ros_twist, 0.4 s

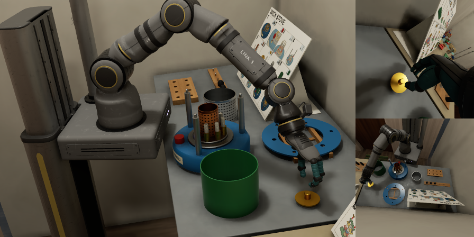R 573 -216 72, 0 0 -100, 50 -87 0, 28, tips 12 19 105, 20 60 105, 5 60 105. Base. Camera 451 -1140 734, -17 87 -46, 99 14 -10

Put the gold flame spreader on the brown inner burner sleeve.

twist: {linear: {x: 0.000, y: 0.000, z: -0.070}, angular: {x: 0.00, y: 0.00, z: 0.00}}
gripper: {position: 0.029}
thumb: {thumb_x: 0.000, thumb_y: 0.000, thumb_z: 0.000}
index: {index_x: 0.000, index_y: 0.000, index_z: 0.000}
middle: {middle_x: 0.000, middle_y: 0.000, middle_z: 0.000}
cmd_vel: {linear: {x: 0.000, y: 0.000}, angular: {z: 0.000}}
